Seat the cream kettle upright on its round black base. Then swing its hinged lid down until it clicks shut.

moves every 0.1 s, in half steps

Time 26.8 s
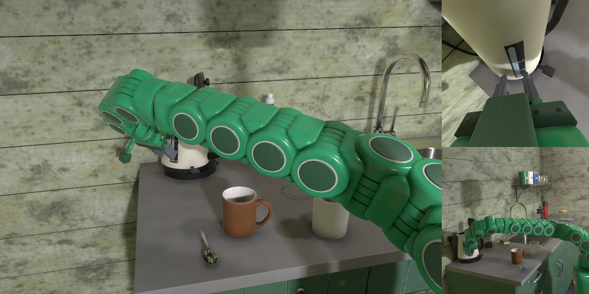C521 R458597487534574558586500449033e490542406

R493500512501518498500e450548511
R498502511501512498500e465534506
R501500510e486500500
R506502506501498498500e503472495
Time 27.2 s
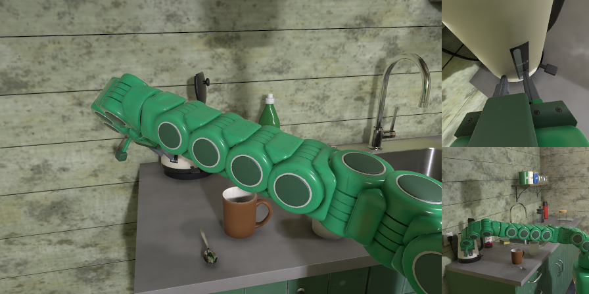C521 R458597489539573556582500443033e483548408

R510502504500494500500e514456492
R509502501500492500500e516452489
R511500502500490500500
R513502501500492500500
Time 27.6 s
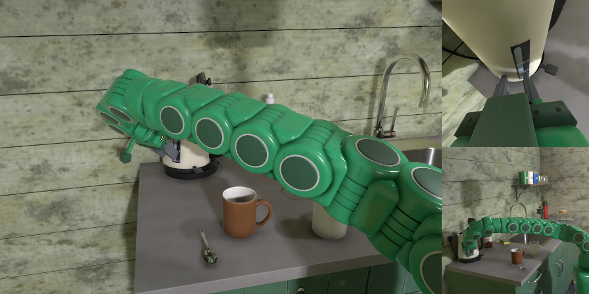C521 R459598489536573558585499448033e485540405

R511500505499492502500
R512500503499492502500
R512502503500492500500
R510502504500490500500
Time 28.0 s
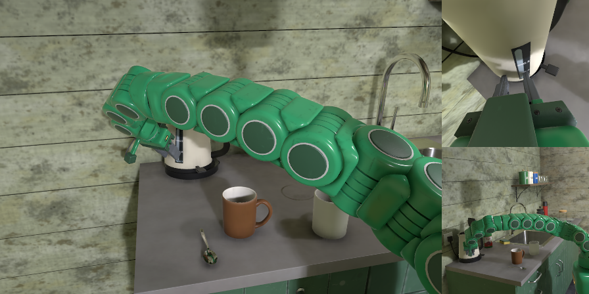C521 R461598489533573560588499453033e488534404

R511502502500490500500
R511500505500492500500
R508500503499492502500
R509504501499492502500
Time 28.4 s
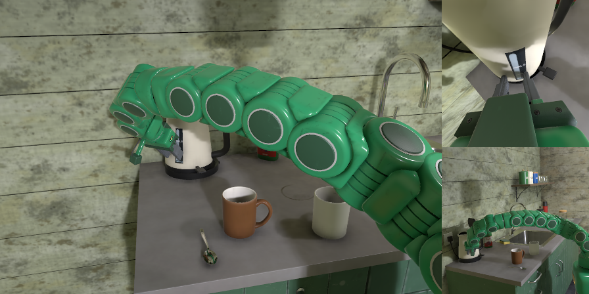C521 R463598489529573561591500458033e491530402

R509504501500494500500
R507500504500494500500
hold
hold
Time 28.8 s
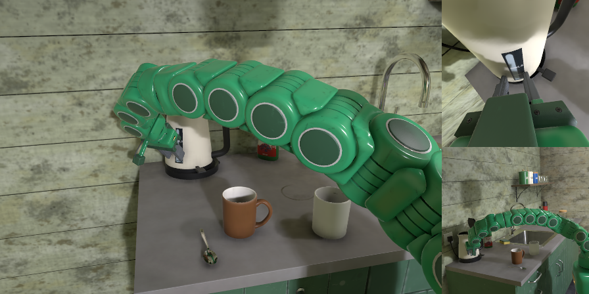C521 R464598489527574562592500460033e492528402

R503500502
R500494493
R499488483500498500504
R514478471502496501500
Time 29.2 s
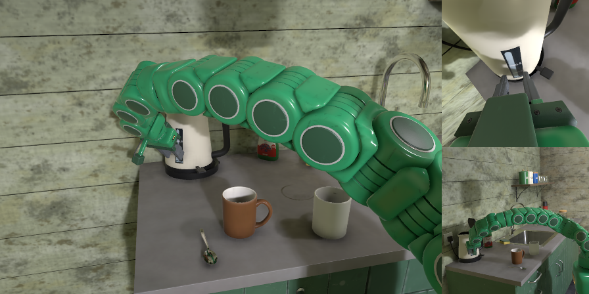C521 R464597487527573563592500461037e492526400

R533470466502492501510
R549468472499490502500
R563468478499488502505
R571472485499486502500
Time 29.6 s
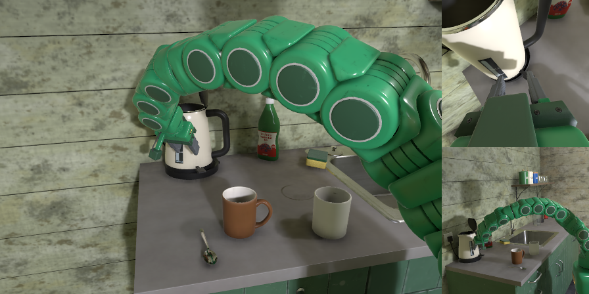C521 R476590481520573565595501469048e500513390

R572470491499486502500
R572466503501488503500
R569468515501488503500
R566468527499488502500
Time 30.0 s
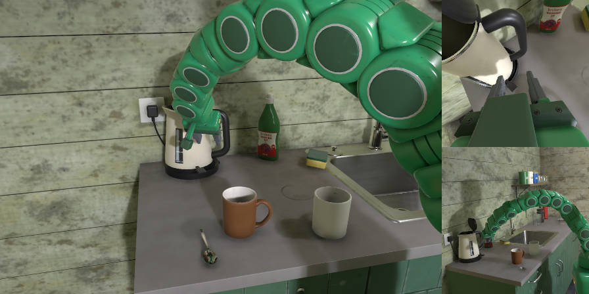C521 R492583483512573567598503479048e514501387

R556470538499488502503
R552480542500492500500
R543488544500494500500
R524498537502496501500
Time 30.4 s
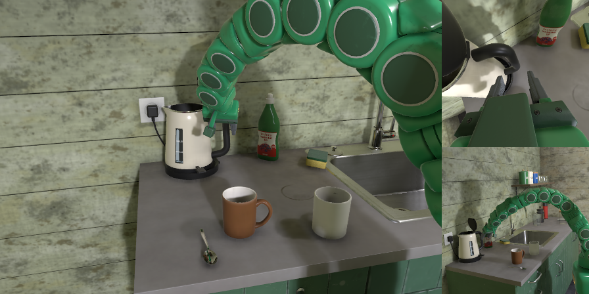C521 R502579493507574567599504485051e526497394

R511506528
R504508517
hold
hold
hold
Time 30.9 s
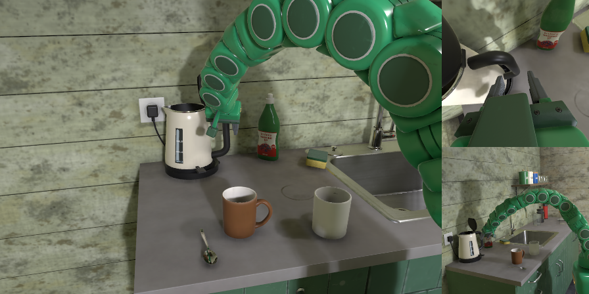C521 R503580496507573568599504485051e527499397

R500506512
R501512524500498500500
R502520534503498499500
R502522542
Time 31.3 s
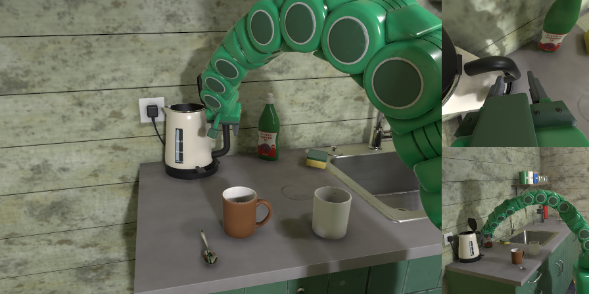C521 R503583500507573568599504486051e527502401

R504520543502498501500
R504518538
R504518531
R504514524
